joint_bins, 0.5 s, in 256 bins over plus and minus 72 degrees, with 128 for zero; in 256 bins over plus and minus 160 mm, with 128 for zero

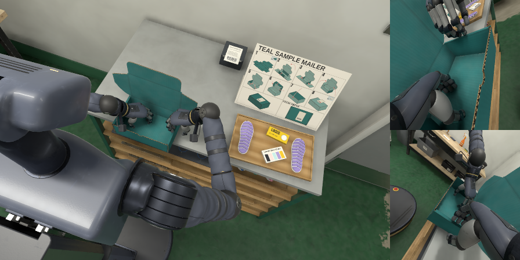R joints 17 31 -26 106 66 -84 -54, 420 -133 920, 0 0 -100, 3 100 0, 33, tips 15 23 124, 21 71 125, 4 71 125, -13 72 121, -28 73 109. L joints 44 37 -85 103 28 -43 34, 437 46 837, 1 0 -100, -68 73 -1, 54, tips 14 -10 124, 21 -80 125, 4 -78 125, -13 -81 122, -27 -82 109. Torso joints 816. Base. Camera -39 -268 1856, 46 7 -88, 32 -94 10

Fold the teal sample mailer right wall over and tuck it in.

126 127 127 123 127 132 123 90 128 128 128 129 128 128 128 127 129 128 128 128 128 128 128 128 127 128 127 129 128 128 103 128 128 128 128 128 128 128 128 128 128 128 128 128 128 128 128 128 128 128
